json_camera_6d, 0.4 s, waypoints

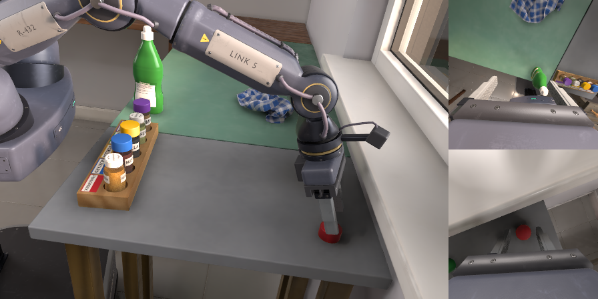R 188 112 644, 27 89 37, -38 45 -81, 54. L -111 -417 957, -9 85 52, 13 52 -84, 110. Base. Camera 1259, 8 -85 -52
{"right": {"position": [0.188, 0.112, 0.644], "rotation": [0.884, -0.072, -0.462, -0.384, 0.450, -0.806], "gripper": 0.054}, "left": {"position": [-0.111, -0.417, 0.957], "rotation": [0.988, 0.006, 0.155, 0.129, 0.523, -0.842], "gripper": 0.110}, "base": [0.000, 0.000, 0.000]}

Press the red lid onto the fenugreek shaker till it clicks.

{"right": {"position": [0.185, 0.135, 0.659], "rotation": [0.884, -0.071, -0.461, -0.385, 0.450, -0.806], "gripper": 0.054}, "left": {"position": [-0.112, -0.417, 0.957], "rotation": [0.988, 0.005, 0.154, 0.129, 0.523, -0.842], "gripper": 0.110}, "base": [0.000, 0.000, 0.001]}
